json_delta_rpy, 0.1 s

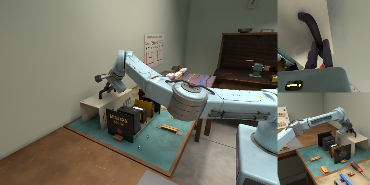R 789 153 952, 64 0 -77, 77 0 64, 13. Camera 276 684 1209, 48 -79 -37, -86 -52 -1

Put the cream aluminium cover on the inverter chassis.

{"arm": {"position": {"x": -0.1, "y": 0.1, "z": 6.8}, "grip": 0.00}}
